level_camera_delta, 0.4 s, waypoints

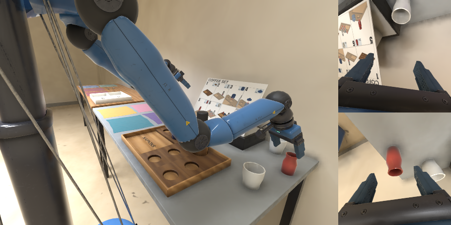R 472 312 559, 47 87 16, -31 0 95, 82. L 143 161 1212, 74 67 -3, 4 0 100, 89. Base. Camera 1233, 1 30 96, 100 -2 0

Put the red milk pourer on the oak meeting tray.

R512526503500500500500 L500500500500500500500 B500500500
